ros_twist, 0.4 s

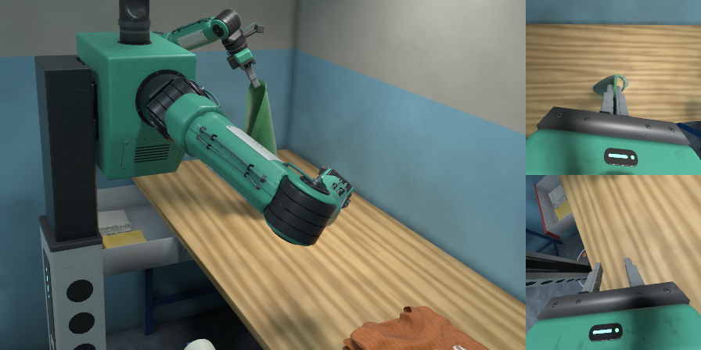R 396 -253 1006, 0 63 -77, 94 -27 -22, 42. L 515 243 1258, 48 -11 -87, -22 -97 0, 3. Base. Camera -367 -1408 1696, 46 81 -37, 88 -47 6

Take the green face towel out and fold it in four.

right_twist: {linear: {x: 0.000, y: 0.000, z: 0.000}, angular: {x: 0.00, y: 0.00, z: 0.00}}
right_gripper: {position: 0.042}
left_twist: {linear: {x: 0.010, y: -0.041, z: 0.026}, angular: {x: 0.00, y: -0.02, z: 0.05}}
left_gripper: {position: 0.000}
cmd_vel: {linear: {x: 0.000, y: 0.000}, angular: {z: 0.000}}
